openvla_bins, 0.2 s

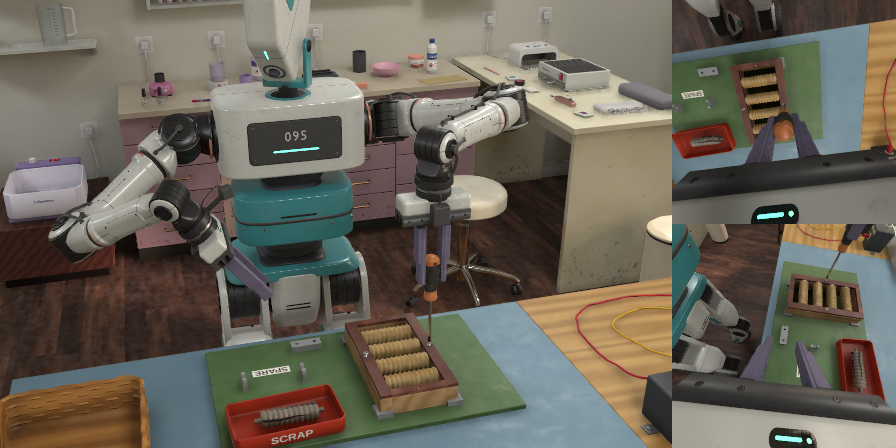R -143 123 1559, 62 64 46, 24 40 -88, 43. L 179 96 1489, 2 91 42, 97 -13 22, 29. Base. Camera 927, -3 -91 -42

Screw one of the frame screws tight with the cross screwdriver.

128 128 128 128 128 128 86 128 128 128 125 51 92 0 128 128 128
